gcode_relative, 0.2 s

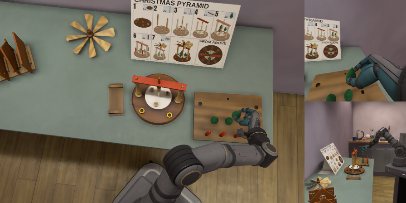R 38 -509 145, 62 0 -78, 1 -100 0, 10, tips 13 23 104, 13 55 105, 5 37 54. Base. Camera 124 -114 1192, 18 -20 -96, -76 -65 -1

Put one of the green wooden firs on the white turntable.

G91 G1 X25.7 Y16.1 Z3.8 A0.0 B0.0 C0.0 S0.0
